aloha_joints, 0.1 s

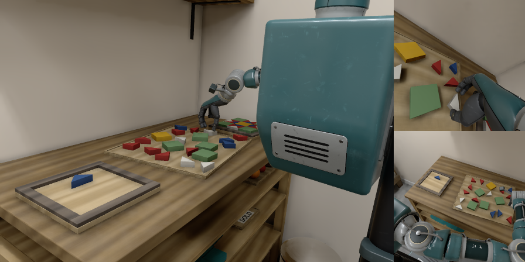R joints 89 70 -100 86 71 -43 31, 617 -408 45, 3 0 -100, 100 -9 3, 42, tips 15 18 124, 24 75 126, 6 76 126, -10 40 66, -21 39 60. Torso joints 648. Base. Camera -108 495 330, 64 -73 -26, -74 -67 5
[1.551, 1.216, -1.750, 1.498, 1.239, -0.759, 0.543, 0.44, 0.015, 0.018, 0.124, 0.024, 0.075, 0.126, 0.006, 0.076, 0.126, -0.010, 0.040, 0.066, -0.021, 0.039, 0.060, 0.648, 0.000, 0.000, 0.000]

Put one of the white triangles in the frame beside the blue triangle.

[1.538, 1.212, -1.753, 1.491, 1.231, -0.743, 0.548, 0.45, 0.015, 0.018, 0.124, 0.024, 0.076, 0.126, 0.006, 0.076, 0.125, -0.010, 0.040, 0.065, -0.022, 0.039, 0.060, 0.648, 0.000, 0.000, 0.000]
